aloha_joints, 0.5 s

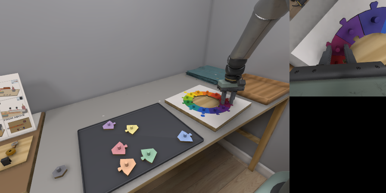R joints 36 41 -5 99 4 40 -11, 454 -340 37, -1 0 -100, 52 86 0, 32. Torso joints 496. Base. Camera 95 323 437, 79 -39 -47, -47 -88 -7
[0.628, 0.707, -0.079, 1.735, 0.074, 0.707, -0.199, 0.29, 0.496, 0.000, 0.000, 0.000]

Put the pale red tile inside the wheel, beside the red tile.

[0.537, 0.579, -0.087, 1.836, 0.067, 0.734, -0.115, 0.29, 0.495, 0.000, 0.000, 0.000]
